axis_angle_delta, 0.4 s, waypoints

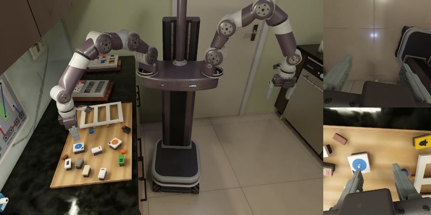R 458 -489 88, -2 0 -100, -92 -40 2, 59. L 181 526 137, 0 0 -100, 0 -100 0, 94. Base. Camera 1131 -27 770, -79 -6 -61, -6 100 -2

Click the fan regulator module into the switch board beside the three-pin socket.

right position: 4.2 1.3 -1.3; rotation: 0.00 -0.16 -0.99 2.8
left position: 0.0 0.0 0.0
base: 0.0 0.0 0.0
